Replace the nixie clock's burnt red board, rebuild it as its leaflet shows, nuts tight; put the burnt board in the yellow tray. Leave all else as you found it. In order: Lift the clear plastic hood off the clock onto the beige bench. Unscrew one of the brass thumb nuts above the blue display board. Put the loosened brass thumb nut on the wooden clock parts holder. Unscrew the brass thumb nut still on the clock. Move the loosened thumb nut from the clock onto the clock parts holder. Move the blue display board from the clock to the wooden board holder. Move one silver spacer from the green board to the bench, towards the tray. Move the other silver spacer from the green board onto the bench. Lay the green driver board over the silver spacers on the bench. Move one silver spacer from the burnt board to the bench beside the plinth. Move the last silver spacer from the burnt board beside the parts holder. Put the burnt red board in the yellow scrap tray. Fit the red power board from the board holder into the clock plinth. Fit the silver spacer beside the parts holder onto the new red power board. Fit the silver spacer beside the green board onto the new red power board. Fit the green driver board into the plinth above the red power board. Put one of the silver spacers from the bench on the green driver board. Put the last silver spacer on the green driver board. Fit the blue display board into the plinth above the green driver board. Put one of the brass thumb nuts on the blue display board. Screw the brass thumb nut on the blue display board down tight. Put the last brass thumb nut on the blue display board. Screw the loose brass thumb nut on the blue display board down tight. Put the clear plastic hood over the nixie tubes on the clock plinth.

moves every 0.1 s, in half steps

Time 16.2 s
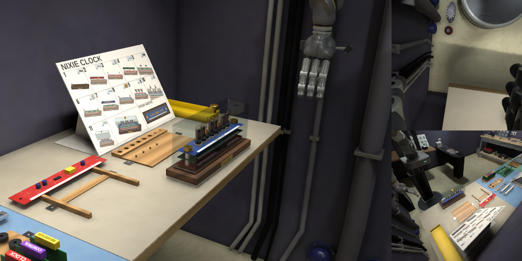C521 R606594598500600500460500408152t500408676i530590678m500590678r470590678e640446550

hold
Ri500503499r500503499
Ri500513494r500513494
Ri500520490r500520490
Ri500527483r500527483
Ri500521485r500521485
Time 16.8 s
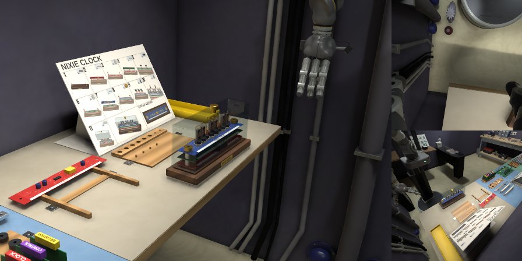C521 R606594598500600500460500408152t500407676i530615665m500590678r470615665e640446550

Ri500513489r500513489
Ri500507494r500507494
hold
Rt500501500m500499500
R494498485500512500500t500509500m500491500
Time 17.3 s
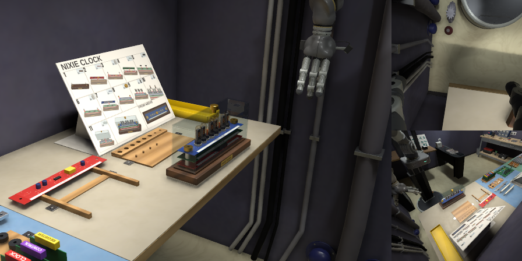C521 R606594598500600500459500409152t500408676i530625657m500589678r470625657e640446550

R484494462500532500500t500512500m500488500
R473490437500550500500t500511499m500489499
R463488417500566500500t500509499m500490499
R460486409500574500500t500507500m500489500
R460486407500576500500t500507500m500488500
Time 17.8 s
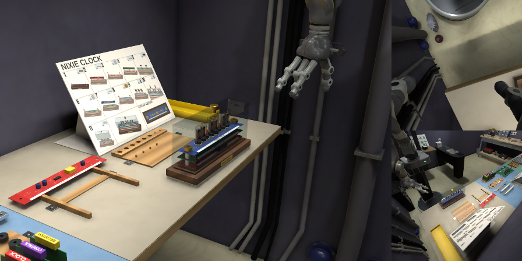C521 R597591578500600501416500446122t500424676i530625657m500569678r470625657e633440537

R460486409500576500500t500507500m500488500
R460486409498576500500t500507500m500488500
R460486409498576500500t500508500m500488500
R462488409498574500500t500508499m500488500
R462488411500572500500t500509500m500488497
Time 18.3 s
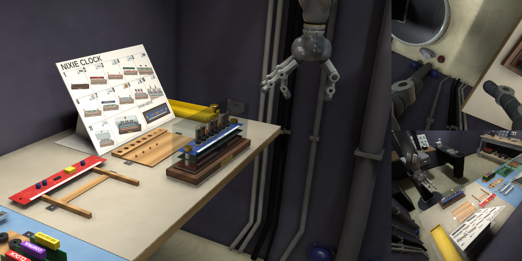C521 R586587552500600500401500517092t500435676i530625657m500551678r470625657e626435518

R463488415500572500500t500509500m500488491
R466488422498564500500t500510500m500487485
R473490439498550500500t500510500m500488486
R482494460500534502500t500510500m500489491
R492498481500516502500t500510495m500496496
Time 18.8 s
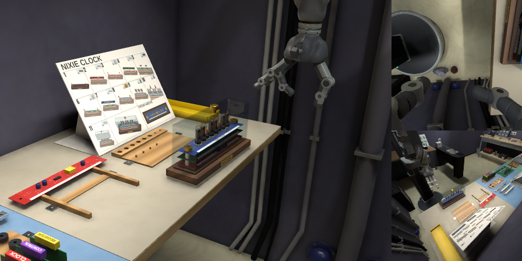C521 R578585535500600501421499561059t500448676i530625657m500531661r470625657e624433506

Rt500512489m500497499
Rt500512485m500497500
Rt500513486
Rt500510491 B500500502
Rt500507496 B500500511
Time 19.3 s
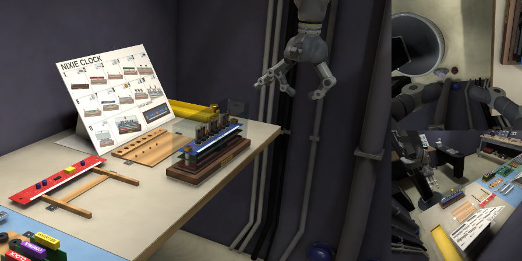C521 R578585535500600500421499561038t500466658i530625657m500528660r470625657e625433506

Rt500497504i500499501m500495498r500499501 B500500526
Rt500492505i500500501m500499500r500500501 B500500542
Rt500502500m500501500 B500500554
R500500498t500512495i500497502m500492497r500497502 B500500562
R500500498t500503497i500499501m500501500r500499501 B500500566
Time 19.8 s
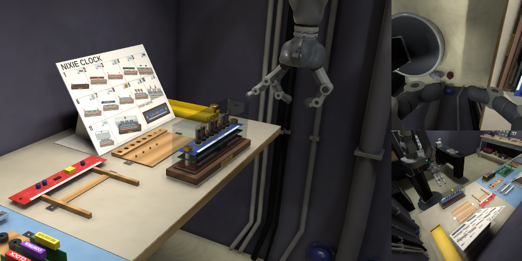C521 R571585518500600500412500547032t500469659i530623658m500525659r470623658e622433497

Rt500502499i500503498r500503498 B500500566
Rm500505502 B500500561
Ri500502498r500502498 B500500552
Ri500501499r500501499 B500500539
R500500502 B500500525
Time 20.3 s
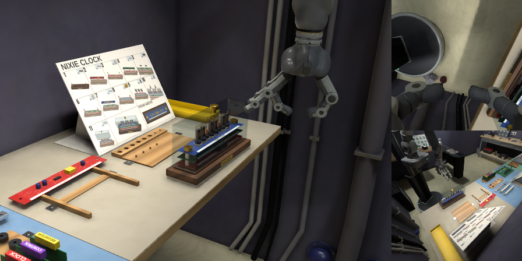C521 R567585494500600500403499526033t500471658i530623659m500527660r470623659e621433486

Ri500502498r500502498 B501500509
R500500504 B508500495
B520500484
Ri500503497r500503497 B533499475
B544499467
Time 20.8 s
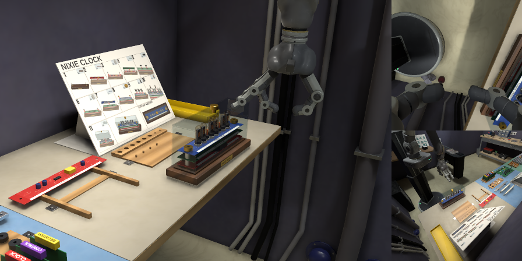C521 R557585500499600500405499530033t500470658i530622659m500527660r470622659e613433487

B552498462
B558498458
B561497456
B560497457
B556498460
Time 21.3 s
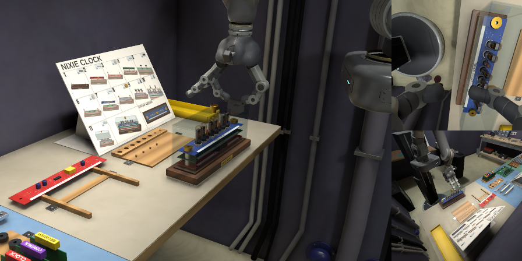C521 R528585522500600500411500546033t500470658i530622659m500527660r470622659e582433500

B550498466
B541499470
B530499479
R504498498500500500500 B517499488
hold
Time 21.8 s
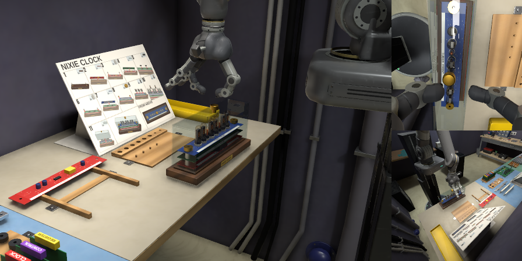C521 R514585535500600500415500553033t500470658i530622659m500527660r470622659e563433510

hold
hold
hold
hold
hold
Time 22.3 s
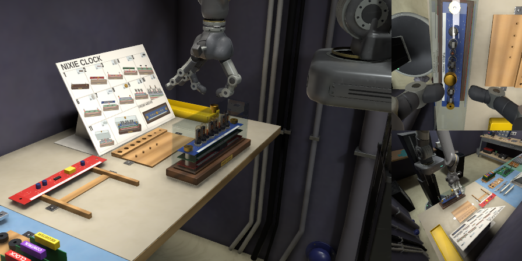C521 R515585535500600500415500553033t500470658i530622659m500527660r470622659e564433510

R506514499 B500500500
R508532497
R508540497
R508538497
R506528499
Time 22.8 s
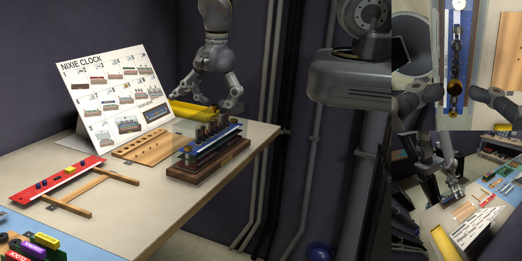C521 R517593534500600500415500553033t500470658i530622659m500527660r470622659e557436512

R504520498
R502510498
hold
hold
Rt500504500i500502498m500496500r500502498
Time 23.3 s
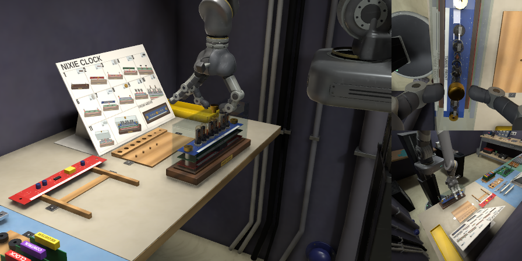C521 R517595534500600500415500553033t500471658i530622659m500527660r470622659e555437513

Rt500508500m500493500
Rt500503499i500502498m500496498r500502498
Rt500501500i500503497m500498500r500503497
Rt500502500m500496500
Rm500496501
Rt500504500m500496500
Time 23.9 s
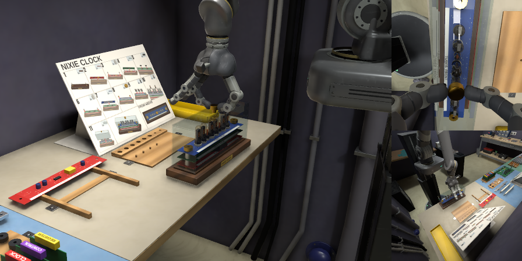C521 R517595534500600500415500553020t500476658i530621661m500520660r470621661e555437513

Rt500501499m500498499
Rt500504498i500501499m500493497r500501499
Rt500507496i500497502m500488493r500497502
Rt500508496i500494505m500486493r500494505
Rt500509496i500494505m500486493r500494505
Ri500496503r500496503
Ri500496503r500496503
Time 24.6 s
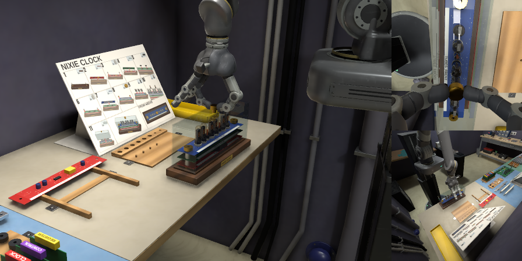C521 R517595534500600500415500553017t500478657i530612667m500518659r470612667e555437513

hold
R500496500
R500484500
R500466500i500498501r500498501
R502440500
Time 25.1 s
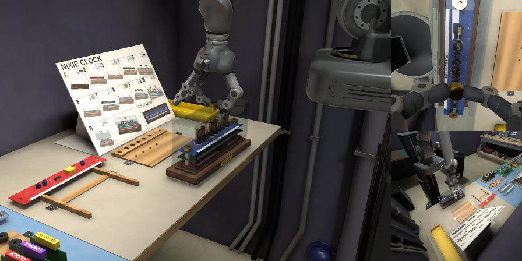C521 R517592534500600500415500553017t500478658i530608670m500518660r470608670e559436512

R502414500
R500398500i500497502r500497502
R498392500
R498392500
R496396496
